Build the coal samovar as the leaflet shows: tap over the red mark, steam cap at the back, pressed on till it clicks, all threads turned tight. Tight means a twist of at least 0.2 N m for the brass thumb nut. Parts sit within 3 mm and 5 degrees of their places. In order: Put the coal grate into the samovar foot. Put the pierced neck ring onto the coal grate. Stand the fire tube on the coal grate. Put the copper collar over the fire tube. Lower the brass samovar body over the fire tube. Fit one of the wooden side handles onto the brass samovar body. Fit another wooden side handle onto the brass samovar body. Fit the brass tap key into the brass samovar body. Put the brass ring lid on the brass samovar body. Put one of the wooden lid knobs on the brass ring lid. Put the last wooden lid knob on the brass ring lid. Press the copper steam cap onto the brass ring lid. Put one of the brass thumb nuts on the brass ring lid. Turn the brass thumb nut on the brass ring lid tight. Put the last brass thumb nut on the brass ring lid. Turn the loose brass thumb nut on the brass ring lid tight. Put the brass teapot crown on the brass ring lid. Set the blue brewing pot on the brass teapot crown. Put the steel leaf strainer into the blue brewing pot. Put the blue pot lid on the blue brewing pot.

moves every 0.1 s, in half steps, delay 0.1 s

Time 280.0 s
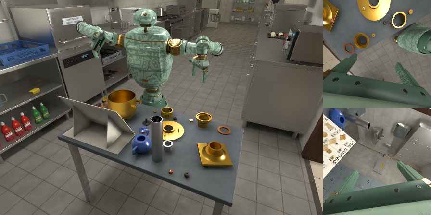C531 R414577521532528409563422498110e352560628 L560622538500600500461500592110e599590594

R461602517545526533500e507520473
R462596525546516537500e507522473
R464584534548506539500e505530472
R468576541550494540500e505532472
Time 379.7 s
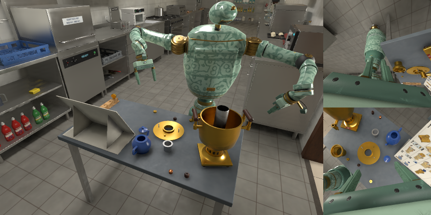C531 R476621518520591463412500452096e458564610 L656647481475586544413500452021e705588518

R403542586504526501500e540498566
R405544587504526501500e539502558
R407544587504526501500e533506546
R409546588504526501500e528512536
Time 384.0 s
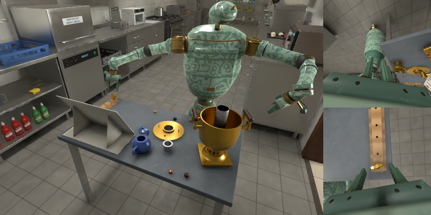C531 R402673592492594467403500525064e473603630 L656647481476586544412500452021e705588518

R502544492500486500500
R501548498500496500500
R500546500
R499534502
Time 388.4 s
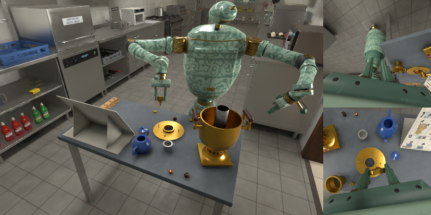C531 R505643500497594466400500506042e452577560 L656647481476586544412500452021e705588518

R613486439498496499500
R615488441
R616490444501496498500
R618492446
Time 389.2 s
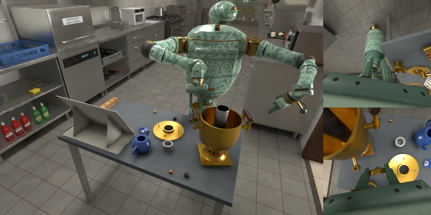C531 R554642477498594466400499502042e490571512 L656647481476586544412500452021e705588518

R541520486
R514510493
R501502498
hold
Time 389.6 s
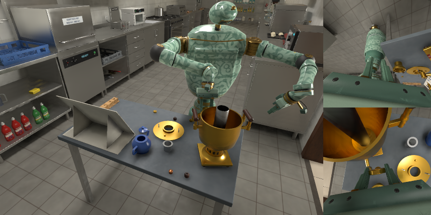C531 R562645475499594466400500501042e495573509 L656647481476586544412500452021e705588518

hold
hold
R524506502494500498500
R548512504486500496500
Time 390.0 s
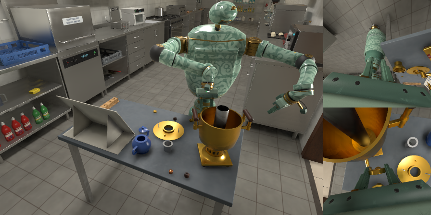C531 R562645474499594465400500501042e495573509 L656647481476586544412500452021e705588518

R555514504486500498500
R545512503488500497500
R524506502492500498500
R508500502
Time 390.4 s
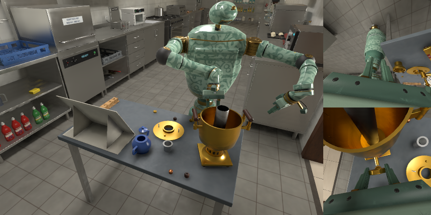C531 R573648475501590457400502502042e504576505 L656648481476586544412500452021e705588518

hold
hold
R499500502500502500500
R499502502
R499508502e504500499
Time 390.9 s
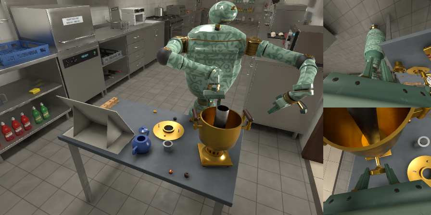C531 R573649475501590457400502502042e504576505 L656647481476586544412500452021e705588518

R499514502e504504499
R499510502
hold
hold
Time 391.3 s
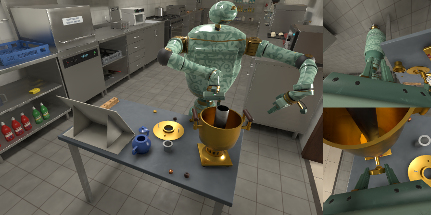C531 R573651475501590456400502502042e505577505 L656648481476586544413500452021e705588518

hold
R498520501
R496538501
R496528501
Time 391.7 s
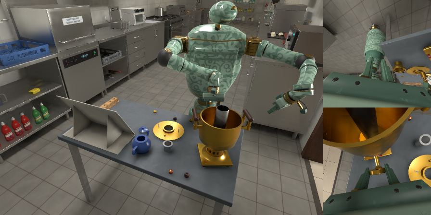C531 R573654475501590456400502502042e505578505 L656647481476586544413500452021e705588518

hold
hold
hold
R498500501500500500513
hold
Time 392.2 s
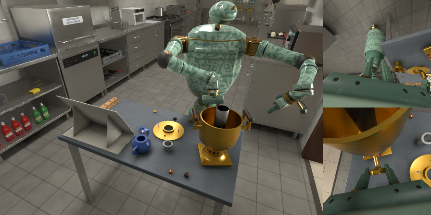C531 R572656475501590457400502502042e504581505 L656647481476586544412500452021e705588518

hold
hold
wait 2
R500474500499500502540
R499446502501500504500
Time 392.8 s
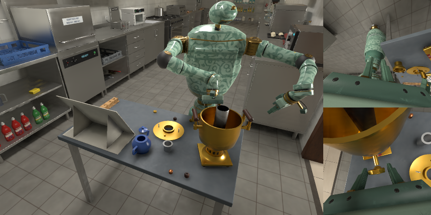C531 R572656475501590457400502502055e504579505 L656648481476586544412500452021e705588518

R498430508503496505500
R493432519506492502500
R475454547510486501500
R456484575514480502500
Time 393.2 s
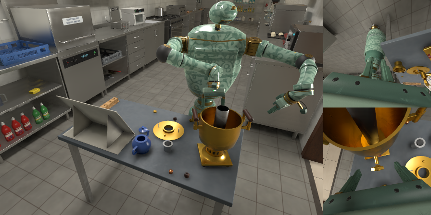C531 R571642478501591459400500498095e500570507 L656648481475586544412500452021e705588518

R434514586516474502500
R420536584518472503500
R408552573520472503500
R404562560519472505500
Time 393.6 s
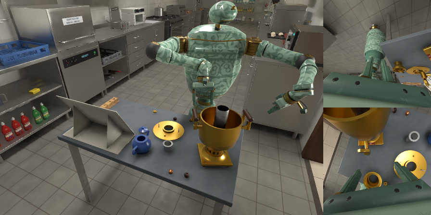C531 R556646495506595470402500479095e481574518 L656647481475586544413500452021e705588518

R398566542519474507500
R396568526519474507500
R396570510519472507500
R397572498518472509500
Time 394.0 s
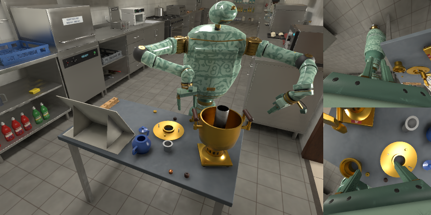C531 R535660503507599485409500459095e465582534 L656647481475586544413500452021e705588518

R404572487516474510500
R414572480514474510500
R437562479510478509500
R462550486506484508500
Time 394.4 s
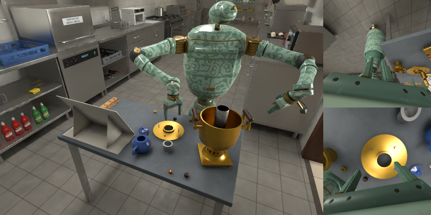C531 R515676499503600497418501442095e462587538 L656647481476586544413500452021e705588518

R483528494503492505500e510506486
hold
R500498500500500500500
hold
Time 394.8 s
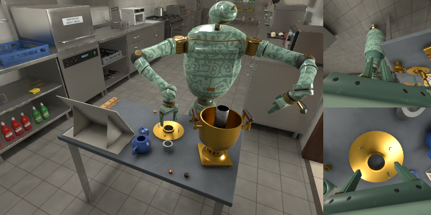C531 R512681498500600500421500438095e464588536 L656647481476586544412500452021e705588518

hold
R502528501
R504556501
R503562503500498500500
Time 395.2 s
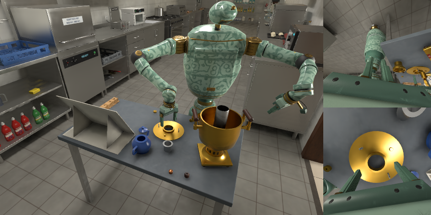C531 R512683498500600500421500438095e464589536 L656647481476586544413500452021e705588518

R501552502
R501530502
R500510500
hold
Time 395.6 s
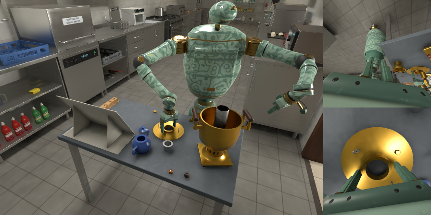C531 R512695498500600500422500438095e467595534 L656647481476586544412500452021e705588518

hold
R499498502500500500460
R499498502500500500460
R499500502500500500460
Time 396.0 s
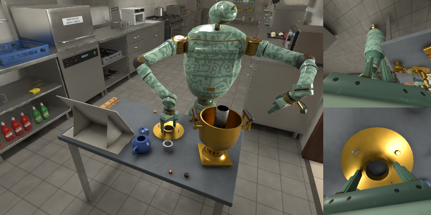C531 R512694498500600500422500438075e467595534 L656647481476586544413500452021e705588518

R502498501500500500490
R502496501500500500490
R502478501500498500490
R502454501
R505428503498498499500
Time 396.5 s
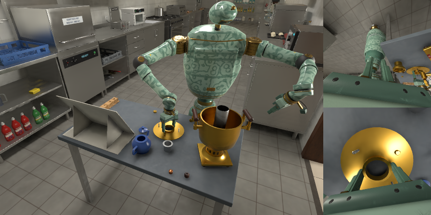C531 R513692498500600500423500437076e466593534 L656648481476586544412500452021e705588518

R511410505500494500500
R521400508500492500500
R534398511500492500500e496448499
R544398514500492500500
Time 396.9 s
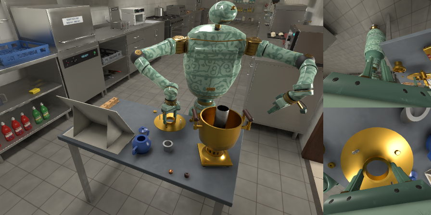C531 R516673500500600500425500434076e463583537 L656647481476586544412500452021e705588518

R552400514500492500500
R561406512500492500500
R568410509500490500500
R575412507500490500500
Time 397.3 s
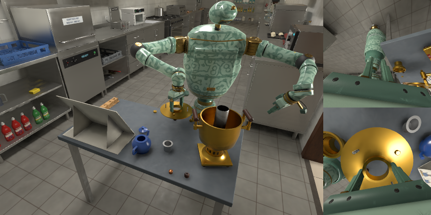C531 R525655502500600500429500430076e465575534 L656647481476586544412500452021e705588518

R578416504500490500500
R581420498500492500500
R584422493500492500500
R586424487500490500500
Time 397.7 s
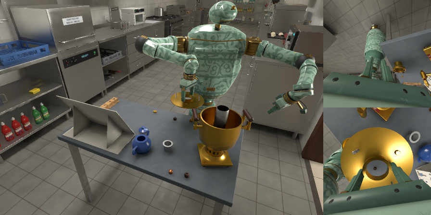C531 R543636503500600500434500425076e479561522 L656647481476586544412500452021e705588518

R588428482501490498500
R588432473499492498500
R585434467498492499500
R585438460498492499500
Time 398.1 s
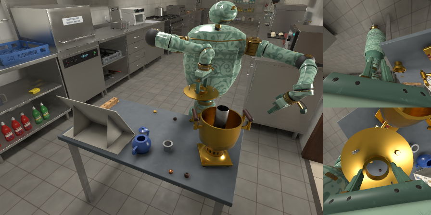C531 R562621498500600500439500421076e496551514 L656647481476586544412500452021e705588518

R584444454498492499500
R581450445498492499500
R576456437498490499500
R569466435499492498500
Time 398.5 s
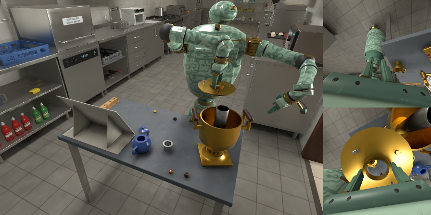C531 R578611489499600500444500417076e510547511 L656647481476586544412500452021e705588518

R558480437499494498500
R538500448498494499500
R524516465
R509514482
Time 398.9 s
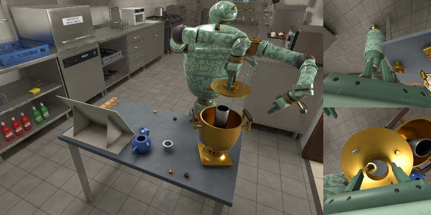C531 R591608475500600500449500414076e527551507 L656648481476586544412500452021e705588518

hold
hold
hold
R485500479500498500500
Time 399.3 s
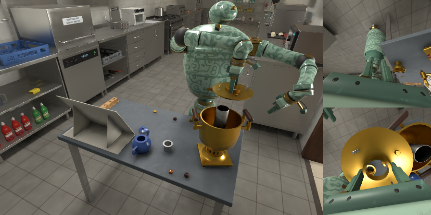C531 R592610473500600500449500414076e527551506 L656647481476586544412500452021e705588518

R470502455
R462504440
R460504438
R458504439
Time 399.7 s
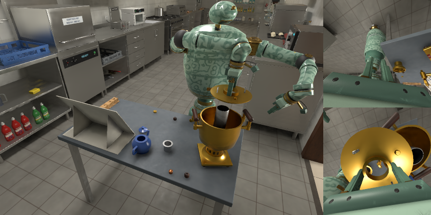C531 R586611463500600500450500414076e526556505 L656648481476586544412500452021e705588518

R458504439
R458504437498498501500
R460504438
R465502443
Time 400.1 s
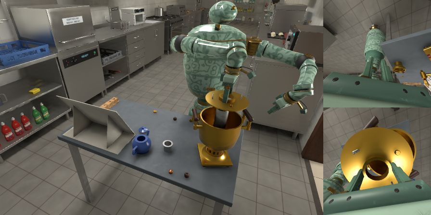C531 R578613451500600500450500413076e528560504 L656647481476586544413500452021e705588518

R471502453
R482504473
R494506492
R500502500
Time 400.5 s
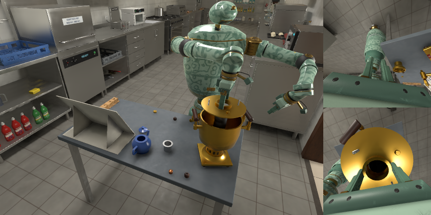C531 R572615441500600500451500413076e534565503 L656648481476586544412500452021e705588518

hold
hold
hold
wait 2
R499496504
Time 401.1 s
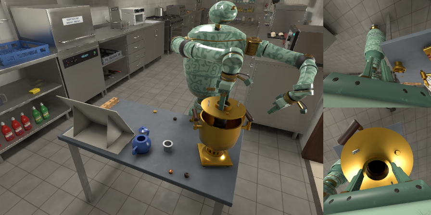C531 R572615441500600499451499413076e534565503 L656648481476586544412500452021e705588518

hold
R499494502500498500500
R501494502
R501496502500500500500
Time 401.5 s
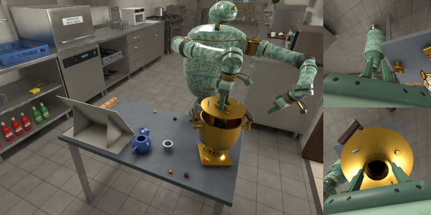C531 R572615441500600499451499413076e534565503 L656648481476586544412500452021e705588518

hold
hold
R502498501500502500500
R502508501
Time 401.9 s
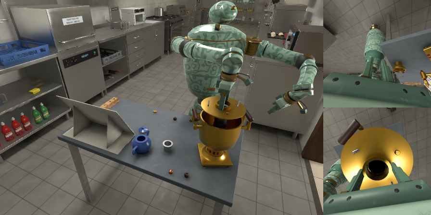C531 R572615441500600499451499413076e534565503 L656648481476586544412500452021e705588518

R501516502
R499510502
hold
hold
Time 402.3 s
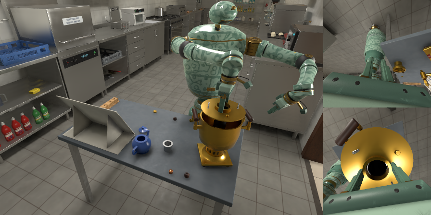C531 R572618441500600500450499413076e534566503 L656648481476586544412500452021e705588518

hold
R499524502
R499550502
R500554500
R500538500e501514498
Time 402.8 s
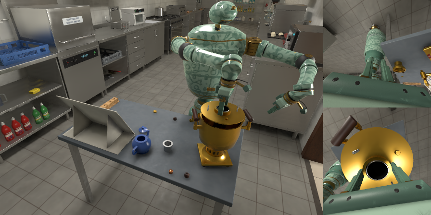C531 R572625441499600500450499413076e533571502 L656648481476586544413500452021e705588518

R501518502
hold
R499500502
hold
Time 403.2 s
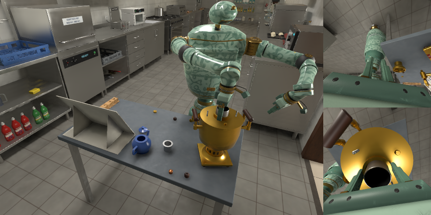C531 R572629441500600500450500413076e533571502 L656647481476586544412500452021e705588518

R499502502500500500512
hold
hold
hold
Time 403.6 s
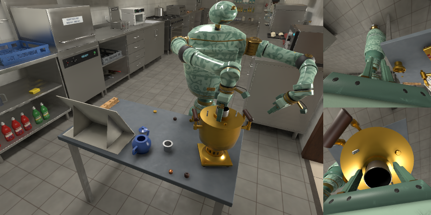C531 R572630441500600500450500413088e533572502 L656648481476586544413500452021e705588518

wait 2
R499472502
R499442502
R497416505500498500500
R495402511500494500500
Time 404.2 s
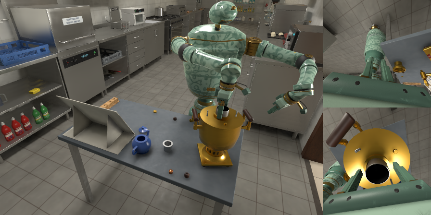C531 R572622441500600500450500413088e533566503 L656647481476586544412500452021e705588518

R486406529500492500500
R475426549500490500500
R458466572502488501500e396458518
R449504592502488501500e382474525
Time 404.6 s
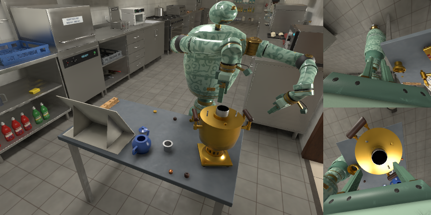C531 R568604449500600499456499410088e519556505 L656648481475586544413500452021e705587518

R447538600502488501500
R447560600504488499500
R448570596504488499500
R450578595502486501500
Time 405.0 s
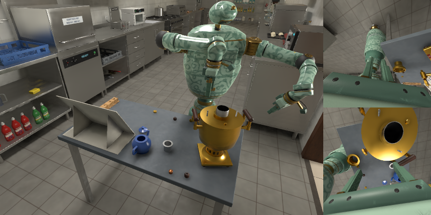C531 R557613469500600499464499407088e495558512 L656648481476586544413500452021e705588518

R453582591502486501500
R454586589504488499500
R454588587504488499500
R455588585502488501500
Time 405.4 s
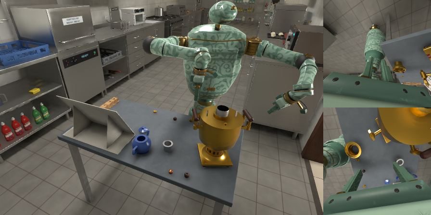C531 R547630488500600499474499404088e480568519 L656647481475586544413500452021e705588518

R455590583502486501500
R456590581502486501500
R458590580500488500500
R459592578500488500500
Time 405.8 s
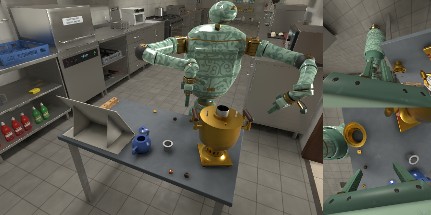C531 R538647503500600500482500402088e471578526 L656647481475586544413500452021e705588518

R459594576502488501500
R460596574502488501500
R463596569500488500500
R467594562500488500500
